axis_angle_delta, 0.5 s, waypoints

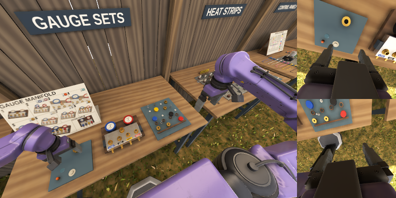R 303 -417 274, 0 0 -100, 0 -100 0, 94. L 403 262 114, 1 -1 -100, 14 -99 1, 79. Base. Camera 124 -32 644, 64 -28 -72, -40 -92 0

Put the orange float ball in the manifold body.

right rotation: -0.96 -0.28 0.04 0.1
left position: -4.2 9.8 -5.0; rotation: 0.84 0.54 0.00 0.7
base: 0.0 0.0 0.0
